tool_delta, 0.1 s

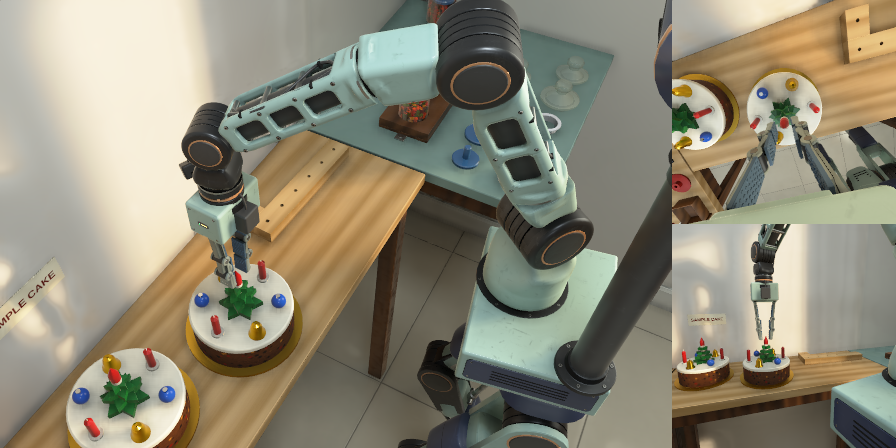R -158 848 643, -1 100 0, 51 1 86, 26. Camera 1018, 1 75 66, 100 -1 0

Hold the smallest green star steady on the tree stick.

R487500462500500500535
